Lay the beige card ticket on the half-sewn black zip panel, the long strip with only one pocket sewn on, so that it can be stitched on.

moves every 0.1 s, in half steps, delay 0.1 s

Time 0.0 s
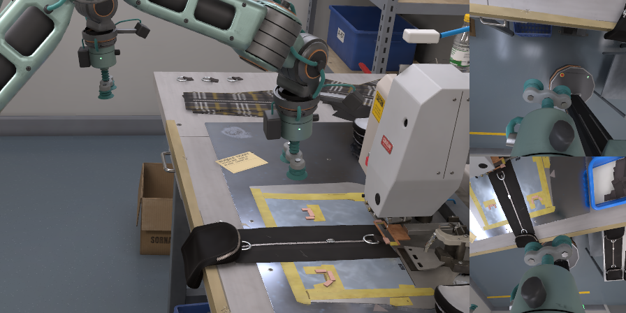C526 R536635525508599511515510402040e459556499 L449651631513599500501500400040e418539586

hold
L515504504502502499500
L537508514505504496500
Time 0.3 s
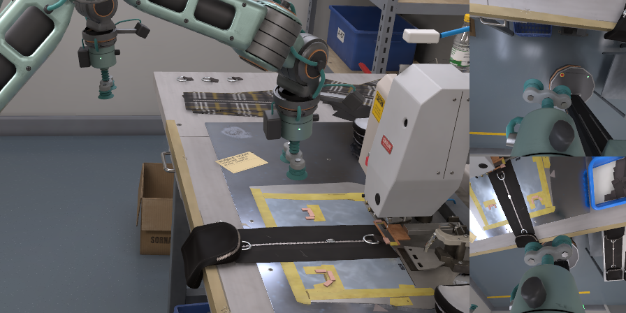C526 R535635525508599511515510402040e459556499 L450651631514599500501500400040e418539586

L558514521511510490500
L568518524517518485500
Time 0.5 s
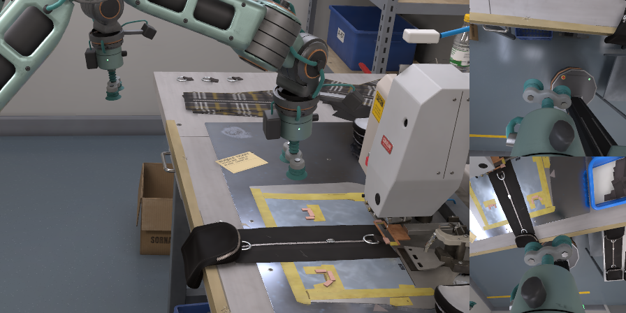C526 R535635525508599511515510402040e459556499 L455652633516599502499503400040e420540587

L568518524522522481500
L566516524526524479500
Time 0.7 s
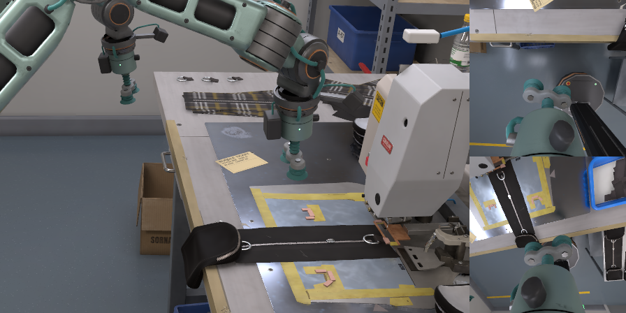C526 R536635525508599511515509402040e459556499 L463654635522597508492510401040e425542588

L569518525525524482500
L576522527524526485500
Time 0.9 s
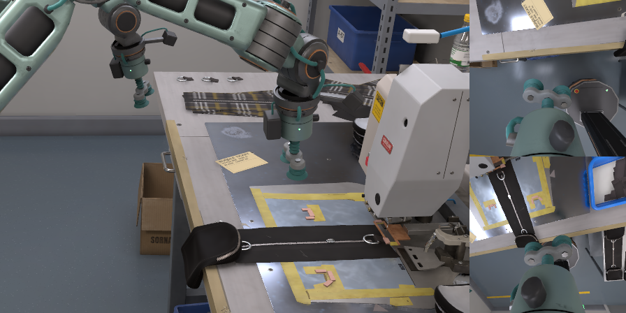C526 R535635525508599511515509402040e459556499 L470656638530594515484520403040e429544588

L587526530522530490500e560540512
L595532533519534498500e565548521
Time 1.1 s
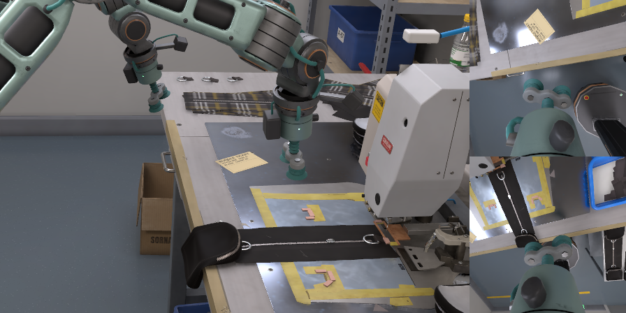C526 R535635525508599511515510402040e459555499 L479658641536591519476529407040e435548589

L595534533512534508500e563550531
L589534531507532515500e558552535
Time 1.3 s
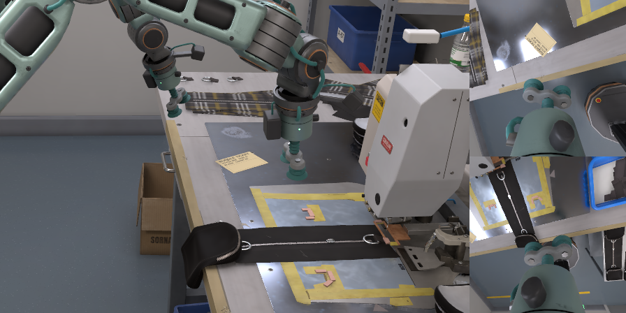C526 R536635525508599511515510402040e459555499 L489662645537591520464534413040e442553591

L581534528500530520500e553554539
L573534524497528526500
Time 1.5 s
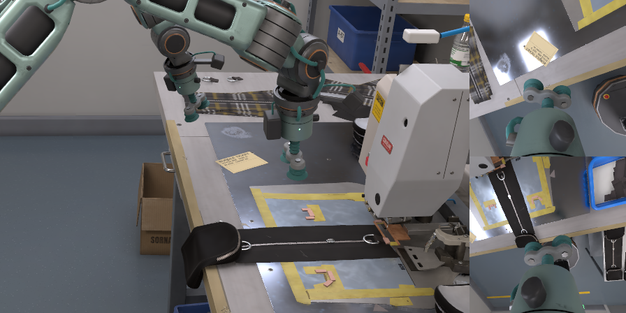C526 R536635525508599511515509402040e459555500 L499666648533593517452532418040e448558595

L566536523495526527500
L562538520493526528500
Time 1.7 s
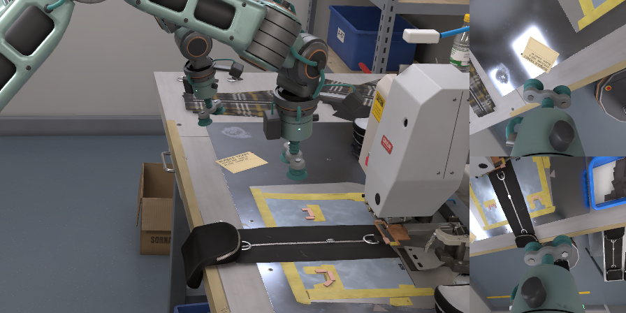C526 R536635525508599511515509402040e459555500 L506670651525596513441525424040e454565600

L559544519491526528500
L558550520490524527500
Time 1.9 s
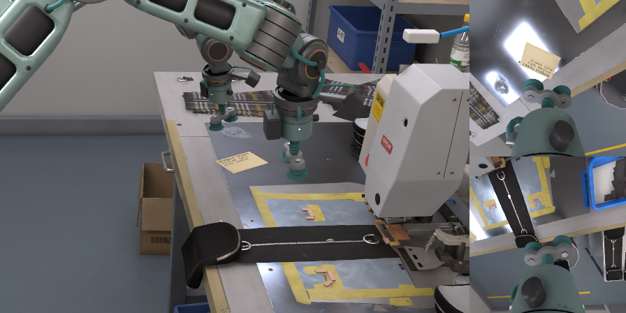C526 R536635525508599511515510402040e459555500 L513674653515599508431516429040e458572606

L548556518490518522500
L535558513493512514500
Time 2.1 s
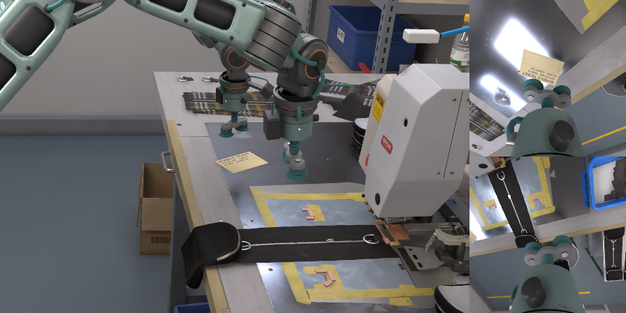C526 R536635525508599511515510402040e459555500 L519680655506600503424506435040e463581612

L520548506497506508500
L510534502499502503500
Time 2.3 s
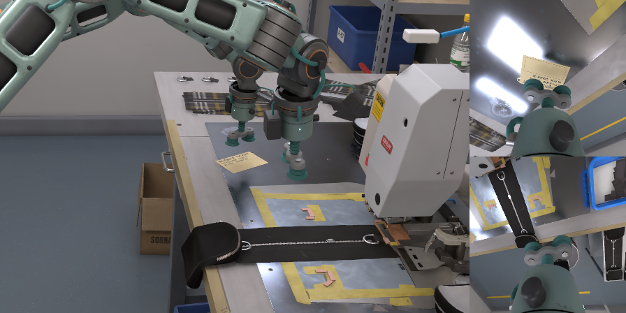C526 R536635526508599511515509402040e459555500 L522686656500600501422501438040e465590618

L504518500
L500508500
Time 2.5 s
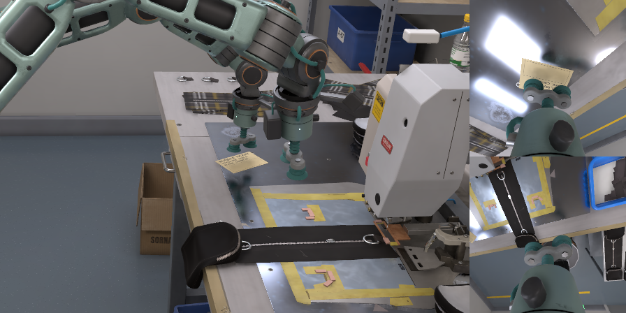C526 R536635525508599511515509402040e459555500 L523689656500600500422500438040e466595620

hold
hold
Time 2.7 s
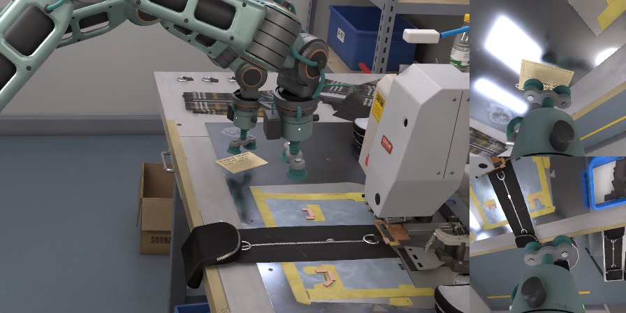C526 R536635525508599511515509402040e459555499 L523690656500600500422500438040e467595620

L500500500
hold
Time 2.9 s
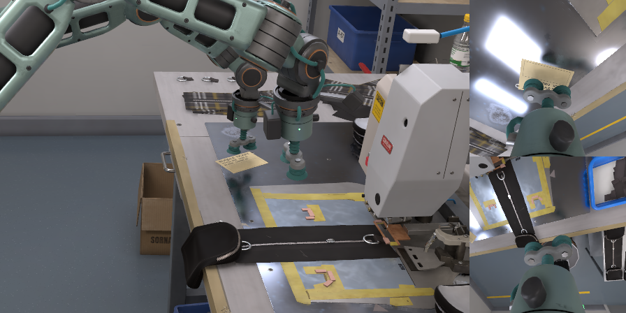C526 R536635525508599511515509402040e459555499 L523690657500600500422500438040e467595620

hold
L502512504
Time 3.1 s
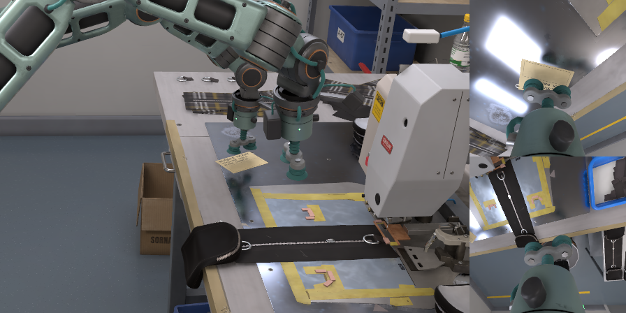C526 R536635525508599511515510402040e459555499 L523690656500600500422500438040e467595620

L504532509
L506540508
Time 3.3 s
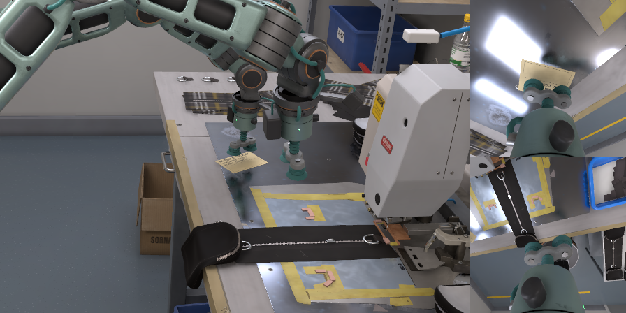C526 R535635525508599511515510402040e459555499 L523692657500600500422500438040e467596620

L504534505
L500522500
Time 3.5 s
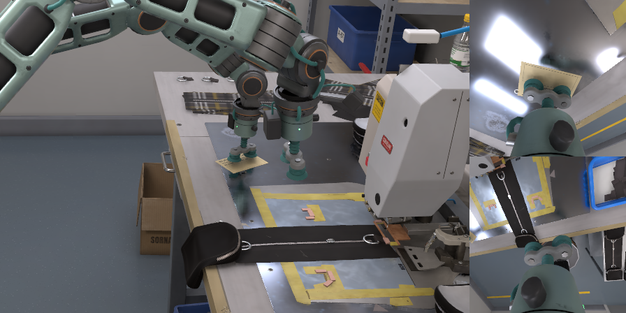C526 R536635525508599511515509402040e459555499 L524696658500600500422500438040e467600622

L499514498
L499510498
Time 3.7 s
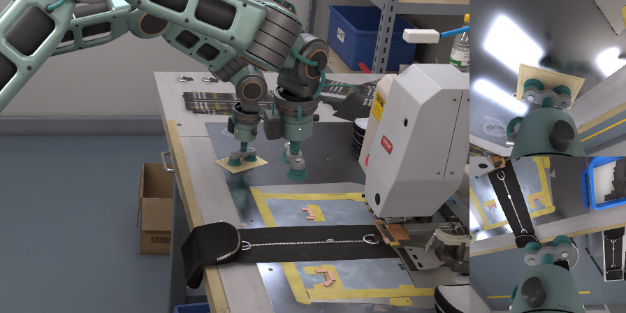C526 R536635525508599511515509402040e459555499 L524699658500600500422500438040e468602622

hold
hold
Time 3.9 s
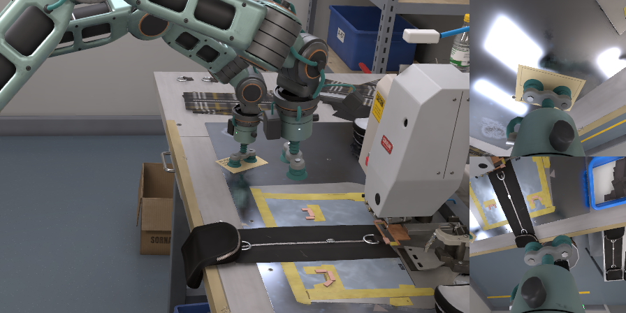C526 R535635525508599511515510402040e459555499 L524699658500600500422500438040e468603622

L500502500500500500460
hold
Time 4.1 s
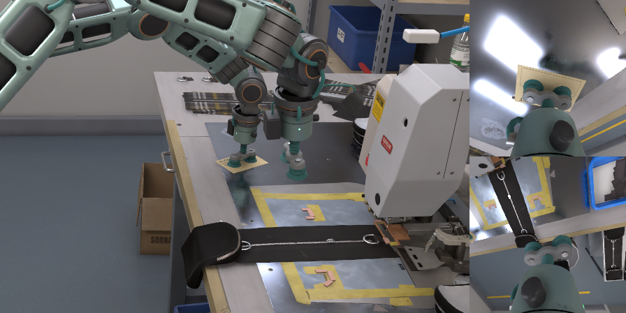C526 R536635525508599511515509402040e459555499 L524699658500600500422500438040e468603622

hold
hold
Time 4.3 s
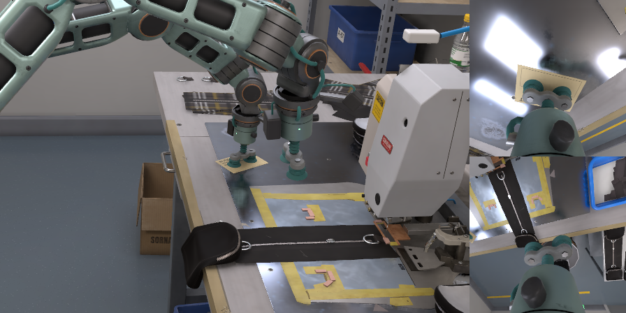C526 R535635525508599511515510402040e459555500 L524700658500600500422501438000e468603622

hold
hold
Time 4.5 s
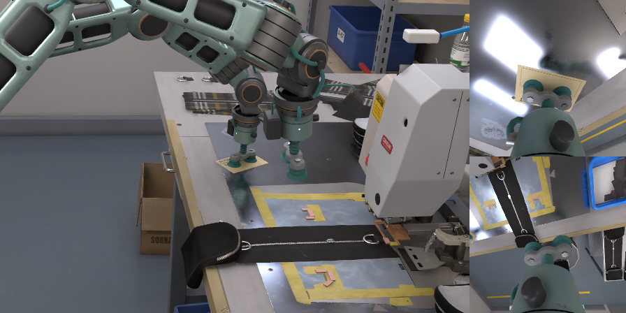C526 R536635525508599511515510402040e459555500 L524700658500600500422500438000e468603622

hold
hold
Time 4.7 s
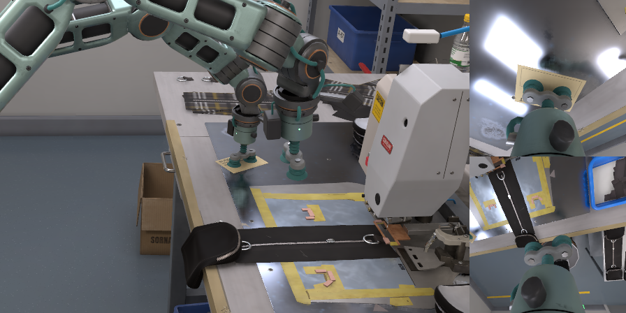C526 R536635525508599511515510402040e459555500 L524700658500600500422500438000e468603622

L502478495
L503456483499502498500
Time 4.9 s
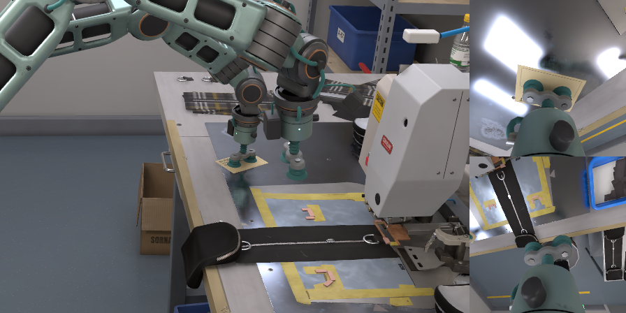C526 R536635525508599511515510402040e459555499 L524700658500600500422500438000e468603622

L508438461504506489500e499442450
L514432440510510480500
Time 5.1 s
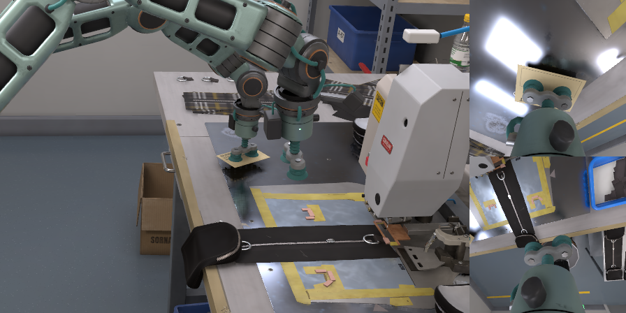C526 R536635526508599511515509402040e459555499 L525694655502600500421502439000e468599621

L517442433512512473500
L516458435512512468500
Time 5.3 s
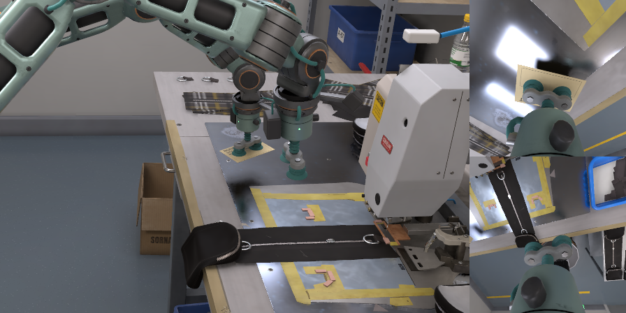C526 R536635525508599511515509402040e459556499 L527686648512599505419512443000e467591612

L516470435511512466500
L515476433511514466500
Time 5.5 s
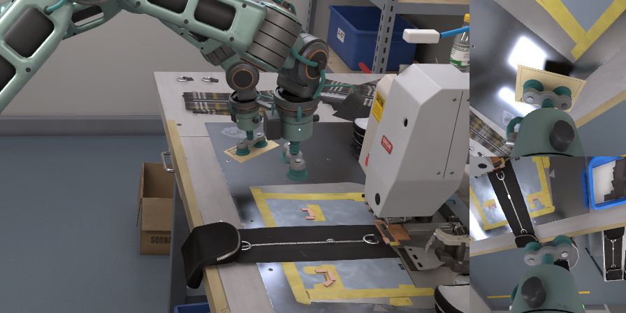C526 R536635525508599511515510402040e459556499 L528682641524597508419525447000e466585603

L518480425509514467500
L522482415508514470500e482466456
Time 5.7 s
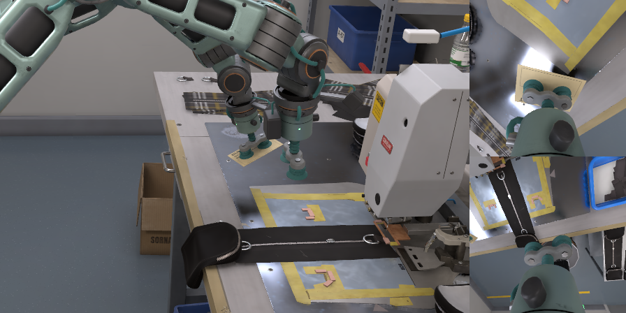C526 R536635526508599511516509402040e459556499 L530680633537593510420537453000e465580594

L524488403504516480500e480466485
L526492398501518493500e485474500
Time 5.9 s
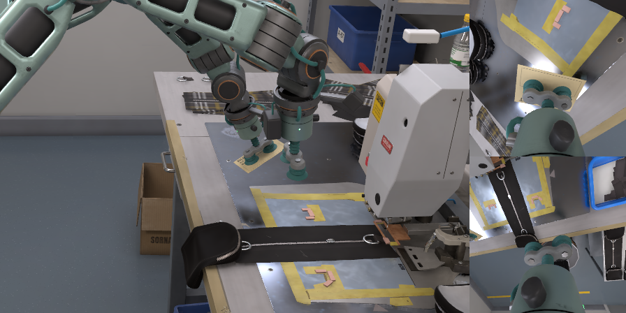C526 R536635525508599511515510402040e459556499 L533678623547588510422546458000e463577589

L526498398497520508500e494492496
L526504398496518520500e504508485
